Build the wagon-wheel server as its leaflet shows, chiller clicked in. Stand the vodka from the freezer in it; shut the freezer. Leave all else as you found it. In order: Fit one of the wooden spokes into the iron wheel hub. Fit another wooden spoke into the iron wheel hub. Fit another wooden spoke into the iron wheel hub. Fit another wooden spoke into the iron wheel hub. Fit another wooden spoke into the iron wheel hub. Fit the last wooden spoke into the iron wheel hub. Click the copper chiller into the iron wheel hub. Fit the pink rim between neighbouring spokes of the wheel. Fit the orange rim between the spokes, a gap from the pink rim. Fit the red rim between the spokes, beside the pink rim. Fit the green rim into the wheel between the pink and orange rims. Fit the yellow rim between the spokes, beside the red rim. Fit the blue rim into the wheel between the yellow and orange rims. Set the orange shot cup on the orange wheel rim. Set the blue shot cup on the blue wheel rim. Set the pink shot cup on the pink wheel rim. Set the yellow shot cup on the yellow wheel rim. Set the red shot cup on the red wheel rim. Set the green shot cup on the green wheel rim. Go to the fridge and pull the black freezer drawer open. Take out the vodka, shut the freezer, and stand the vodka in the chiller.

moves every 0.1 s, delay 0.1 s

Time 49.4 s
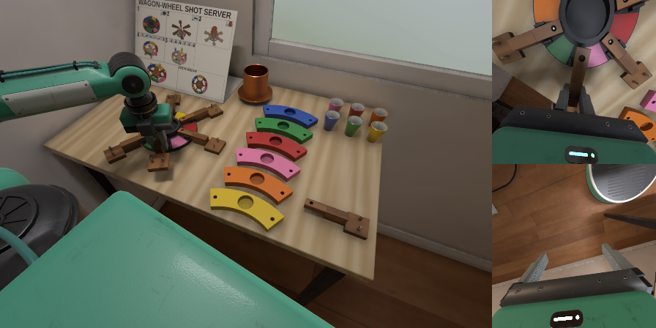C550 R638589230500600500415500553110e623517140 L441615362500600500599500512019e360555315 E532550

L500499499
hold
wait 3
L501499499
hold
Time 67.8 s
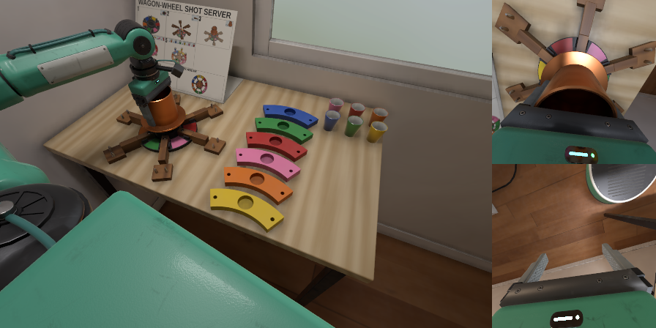C550 R638589230500600500415500553110e623517140 L437611392500600500462500407092e368556328 E532550

hold
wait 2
L501497498
hold
hold
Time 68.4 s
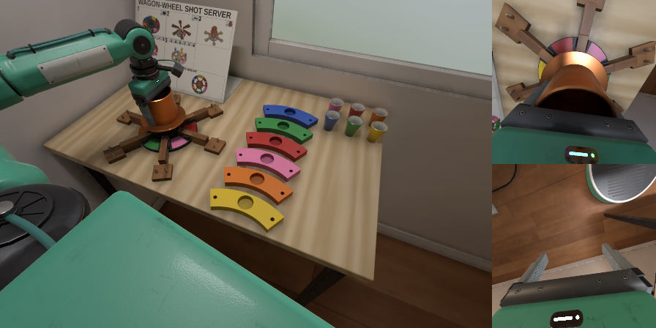C550 R638589230500600500415500553110e623517140 L437611392500600500462500407092e368556328 E532550

hold
L500506499
L499513500
L499514500
L499511500
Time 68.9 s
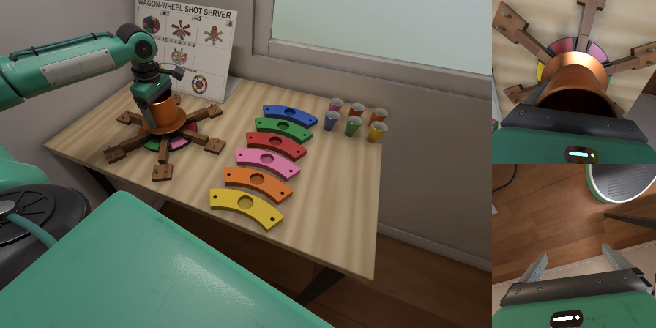C550 R638589230500600500415500553110e623517140 L437614392500600500462500407092e368557328 E532550

L500509499
L500509499
L500509499
L500509499
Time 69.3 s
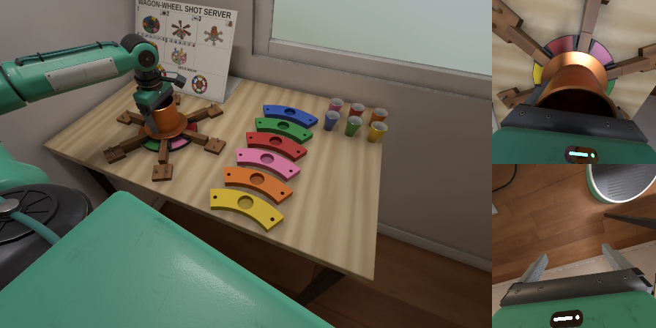C550 R638589230500600500415500553110e623517140 L437619393500600500462500407092e369557328 E532550

L500513499
L500518499
L500522499
L500525498
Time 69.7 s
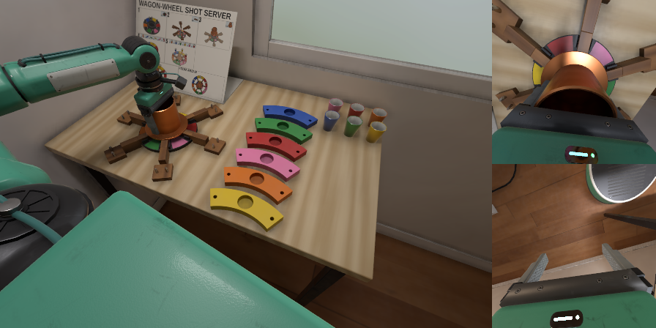C550 R638590231500600500415500553110e623517141 L436620394500600500462500407092e369557330 E532550

L500526498
L499501502500500500500
hold
R499498501
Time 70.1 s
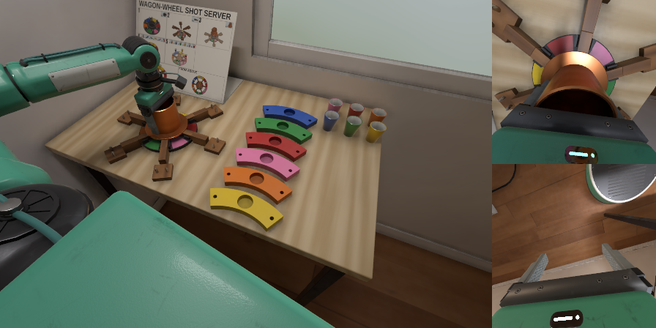C550 R638590231500600500415500553110e623517141 L436619394500600499463499407092e369557330 E532550

hold
hold
L499500501
L499500500
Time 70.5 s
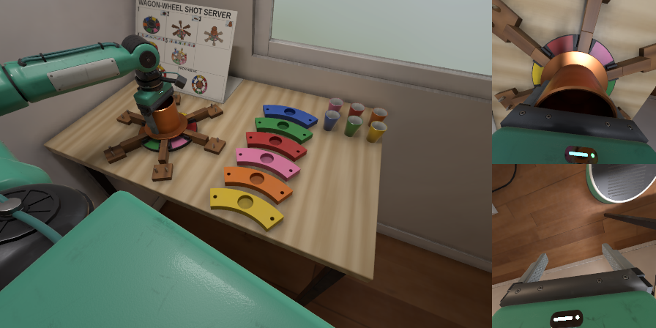C550 R638589231500600500415500553110e623517140 L436619393500600499463499407092e369557329 E532550

L499500499
L499499499
L499497499
L499496499
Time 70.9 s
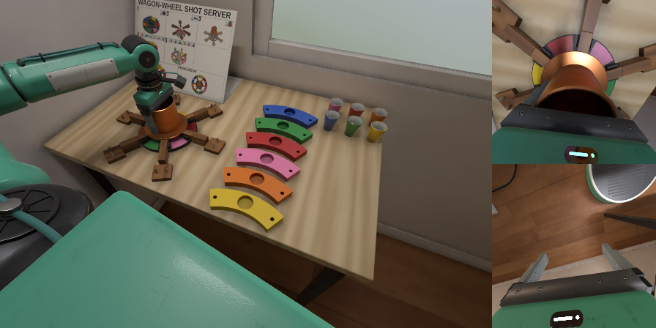C550 R638589230500600500415500553110e623517140 L436619393500600499463499407092e369557329 E532550

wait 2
L499498499
L499500499501500500518
hold
L499501499
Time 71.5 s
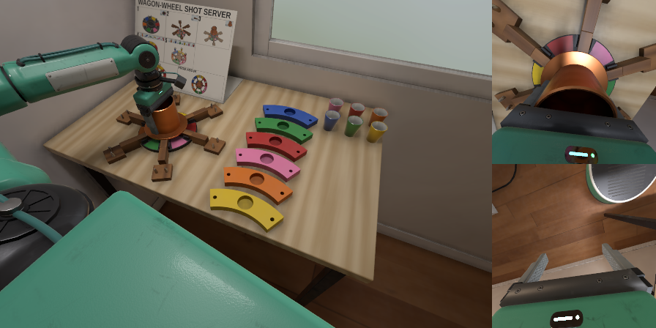C550 R638589230500600500415500553110e622517140 L436619393500600500463500407100e369557328 E532550

hold
L500498499
L500488499
L500475499
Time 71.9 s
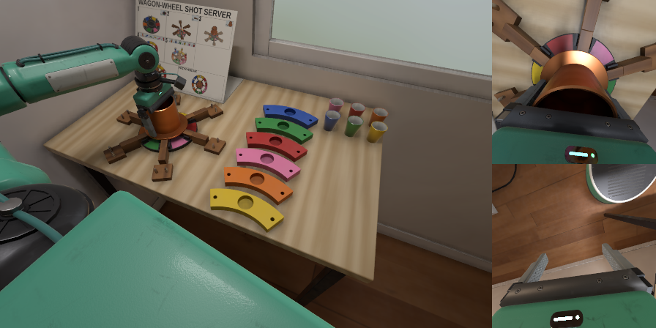C550 R638589230500600500415500553110e623517140 L436619393500600500463500407110e369557328 E532550

L500461499
L503453498
L515459492499501500500
L530473486
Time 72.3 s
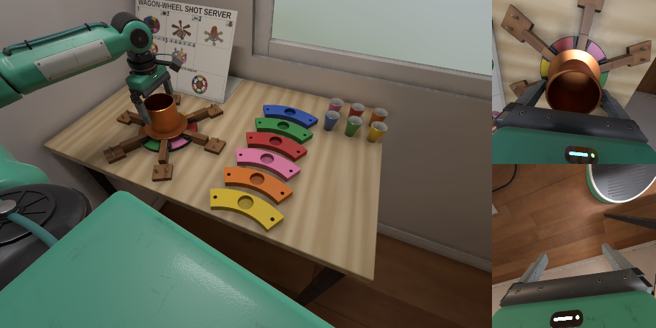C550 R638589230500600500415500553110e623517140 L437604393500600500463500407110e369556328 E532550

L543493482
L551509478
L554516477e522507525
L554517477500501500460e525508526
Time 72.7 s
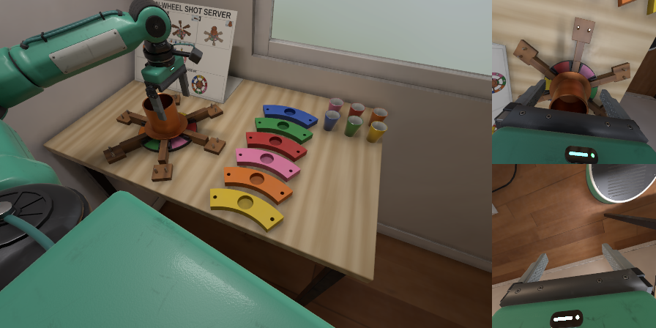C550 R638589230500600500415500553110e623517140 L454600385500600500462499408110e375558337 E532550

L553517477e531509528
L552518477
L553518477500501499500
L553518477
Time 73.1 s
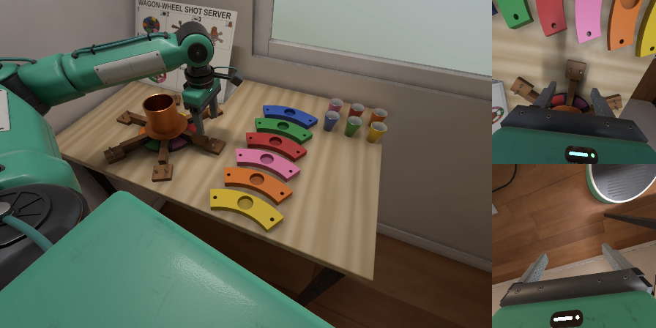C550 R638590230500600500415500553110e623517140 L477608375499600500461499408070e388563348 E532550

L553517478
L552517478e546513523
L548516479
L543514481500501499500
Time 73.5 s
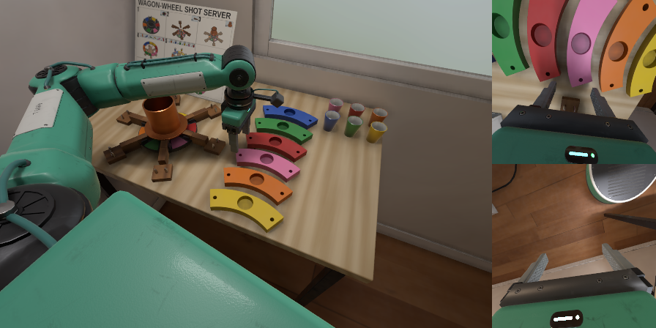C550 R638590230500600500415500553110e622517140 L500616365499600500460499408070e407569359 E532550

L532510485
L521506491
L510503495
L502501498
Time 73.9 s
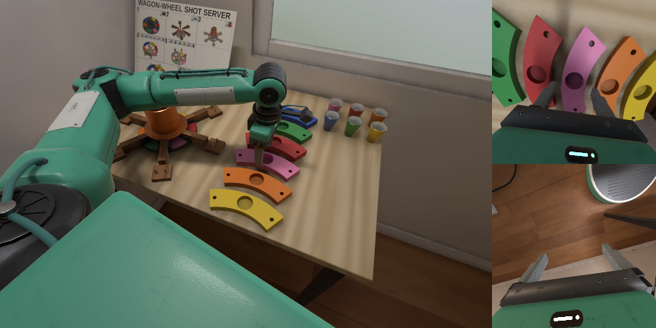C550 R638590230500600500415500553110e622517140 L515621359500600500460500408070e421574364 E532550

hold
hold
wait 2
L498499500
hold
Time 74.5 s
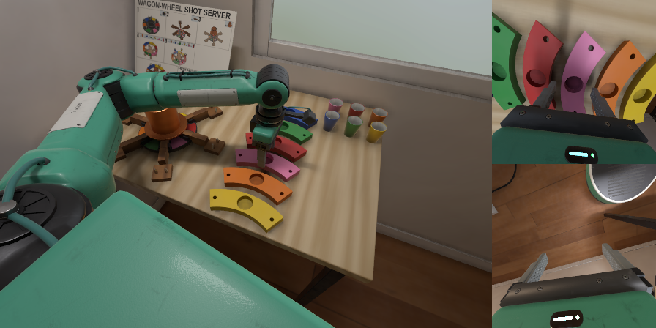C550 R638590230500600500415500553110e622517140 L516621358500600500460500409070e422574364 E532550

L498500500
hold
hold
L499499500
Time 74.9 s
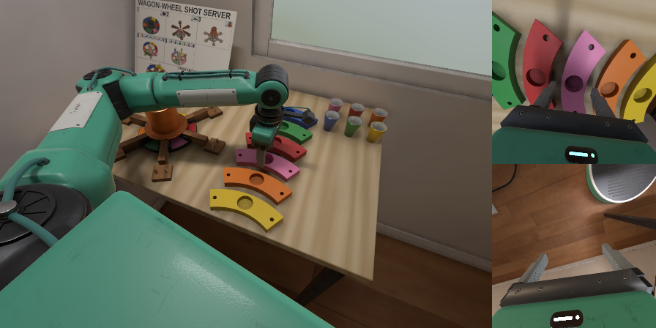C550 R638590230500600500415500553110e622517140 L515622359500600500460500409070e422574364 E532550

L500503499
L501510498
L502515498
L501516499501500501500
L500511499501500500460
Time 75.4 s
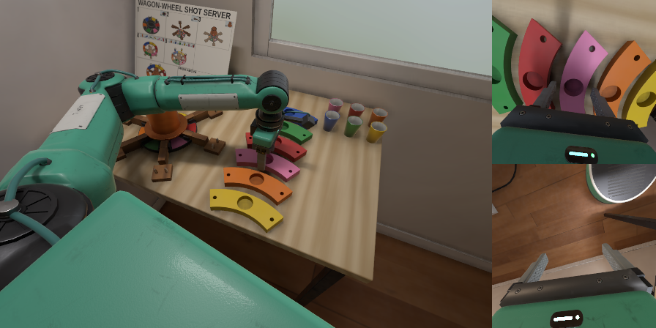C550 R638590230500600500415500553110e622517140 L516625358500600500460500409070e422576363 E532550

L499504500500500500460
L499500499500500500460
L499500499500500500490
L499493499500500500490
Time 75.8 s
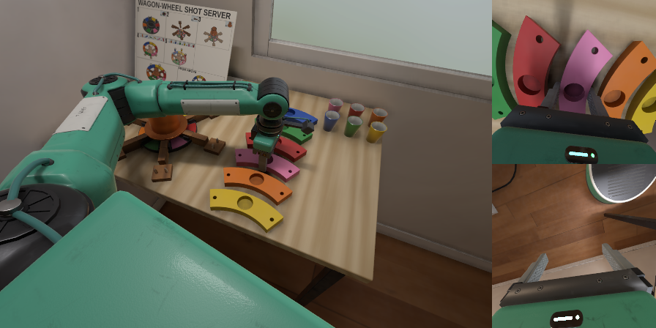C550 R638590230500600500415500553110e622517140 L516628358500600500460500409053e423577363 E532550

L499482500500500500490
L495473500500505500500e497487502
L488471499500513500500e490482501
L480477498500521500500
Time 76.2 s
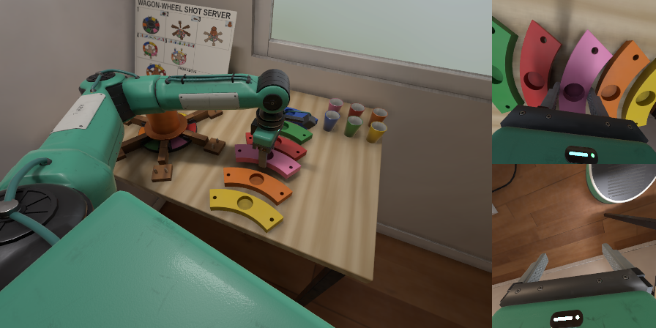C550 R638590230500600500415500553110e622517139 L515622358500600500457500410053e422574364 E532550

L474488498500527500500
L472496498500530500500
L472499499500531500500
L472499499500531501500
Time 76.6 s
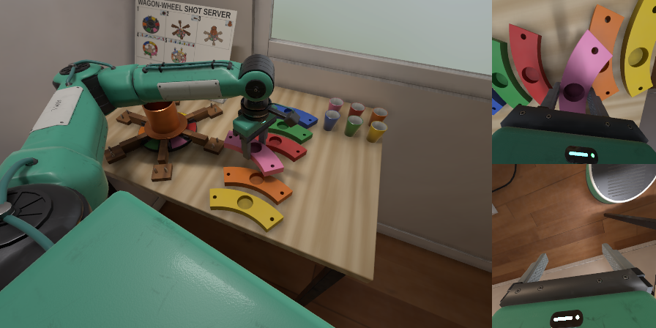C550 R638589230500600500415500553110e622517140 L506616358500600500426500432053e412569361 E532550

L472499498500531501500
L472499498500531500500
L472499498500531500500
L471499498500531500500
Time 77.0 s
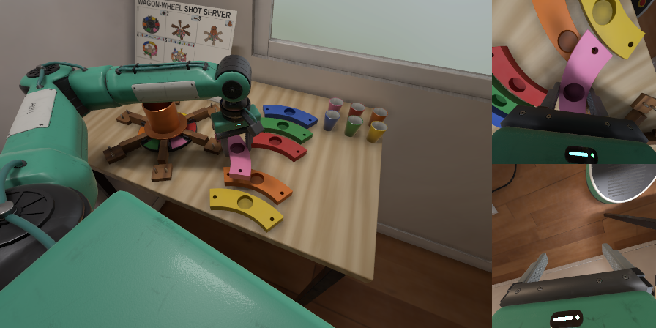C550 R638589230500600500415500553110e622517140 L494616357500600500404500473053e400567356 E532550

L472499498500531500500e473490483
L472499498500532501500
L472498498500531501500
L472499498500531501500
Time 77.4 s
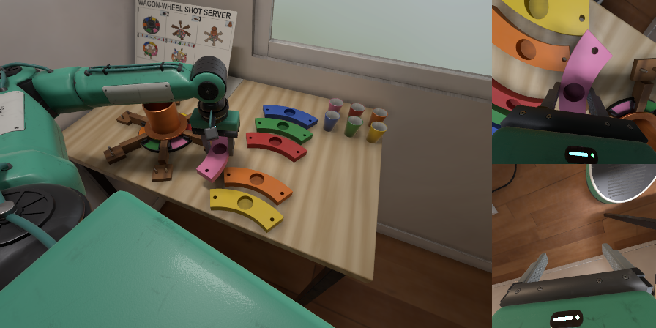C550 R638590230500600500415500553110e623517140 L482616357500600500402500520053e389564348 E532550

L472499498500531500500
L473498498500530500500
L475498498500528500500
L480499498500523500500
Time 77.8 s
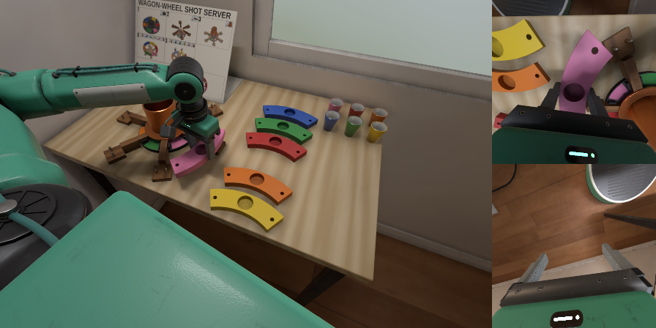C550 R638590230500600500415500553110e623517140 L470616357500600500421500562053e378561339 E532550

L486499499500517500500
L491499499500510501500
hold
L499499499501501500500
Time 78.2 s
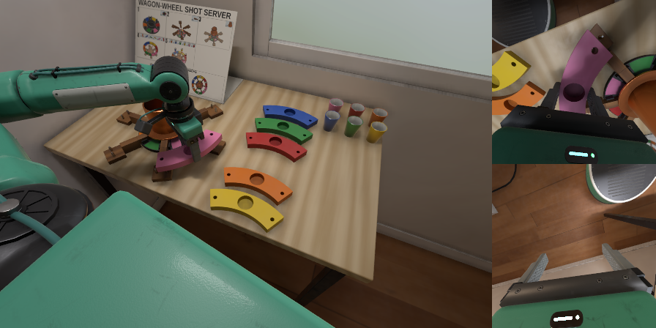C550 R638590230500600500415500553110e623517140 L463616356500600499440501580053e373559334 E532550

hold
hold
hold
L500506499
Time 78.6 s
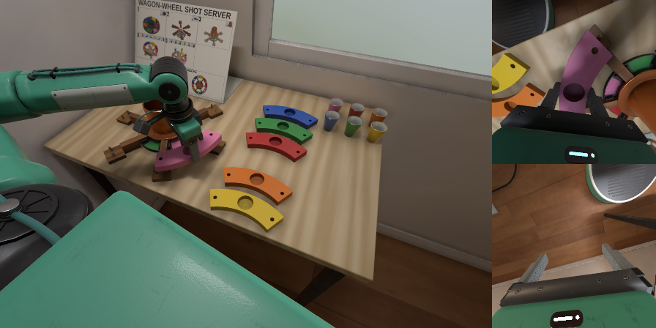C550 R638590230500600500415500553110e623517140 L463616356500600500441500581053e372559333 E532550

L500513499
L500513499
L500511500
L500509499
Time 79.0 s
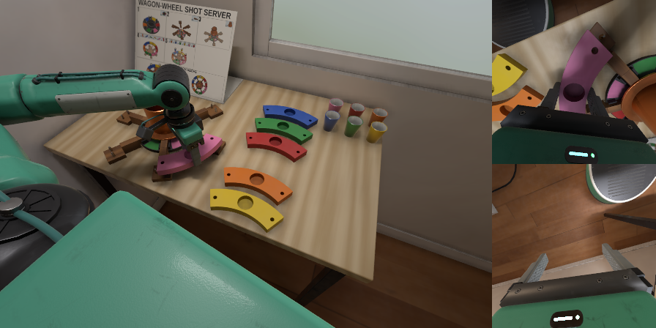C550 R638590230500600500415500553110e623517140 L463620356500600500441500581053e373560333 E532550

L500508499
L500507499
L499506499
L499503500
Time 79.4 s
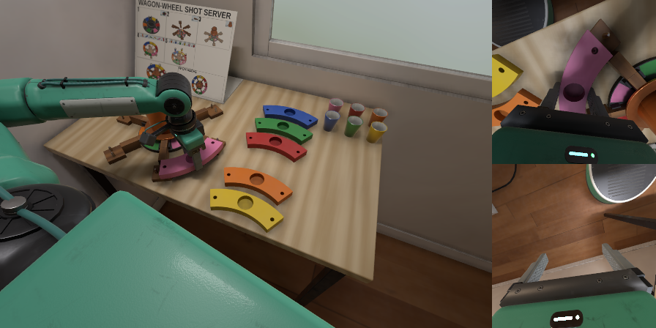C550 R638590230500600500415500553110e623517140 L463624356500600500441500581053e373560334 E532550

hold
hold
hold
L499501500500500500517
hold
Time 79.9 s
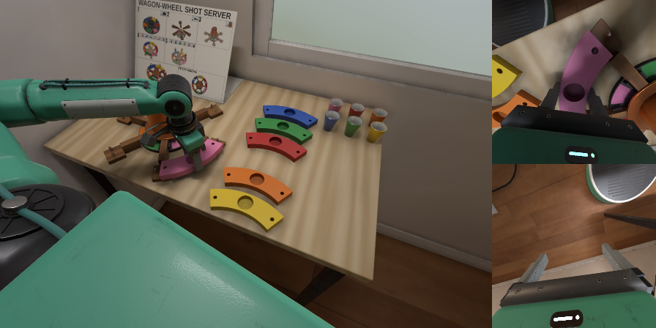C550 R638590230500600500415500553110e623517140 L463625356500600500441500581053e373561334 E532550

hold
hold
L500493499
L500483499
